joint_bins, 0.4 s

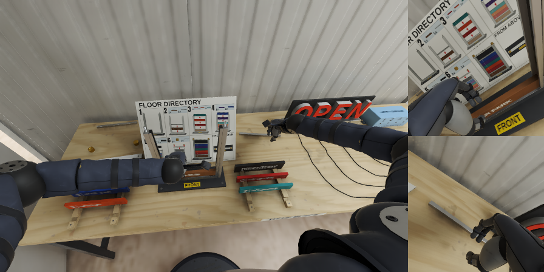R joints 51 68 -80 79 44 -35 59, 556 -504 58, 0 0 -100, 93 -36 0, 25, tips 15 26 124, 24 67 125, 6 67 125, -10 40 66, -21 39 60. L joints 71 14 -108 100 27 -70 96, 484 -42 83, 2 -2 -100, -98 18 -2, 24, tips 16 -27 124, 24 -66 125, 6 -67 125, -10 -40 66, -21 -39 60. Torso joints 730. Base. Head -17 49. Camera 125 -23 699, 63 -19 -76, -29 -96 0

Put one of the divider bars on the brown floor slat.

139 121 131 121 140 118 114 68 128 128 128 128 128 128 128 128 128 128 128 128 128 128 128 128 129 130 146 121 113 136 46 128 125 128 128 129 128 128 129 128 128 128 128 128 127 128 128 128 128 128 128 128
